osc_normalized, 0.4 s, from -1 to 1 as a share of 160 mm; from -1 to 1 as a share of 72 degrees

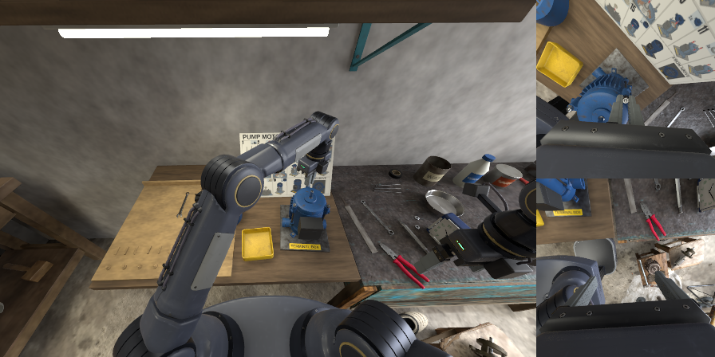R 173 -381 1171, 0 0 -100, 0 -100 0, 104. L 504 -166 1078, -1 0 -100, 63 -77 -1, 9. Base. Camera 52 -4 1576, 69 -2 -73, -3 -100 0

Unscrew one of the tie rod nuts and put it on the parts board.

[0.000, 0.000, 0.000, 0.000, 0.000, 0.000, -0.89, 0.000, 0.005, 0.001, 0.008, 0.000, 0.664, 1.00, 0.000, 0.000, 0.000]
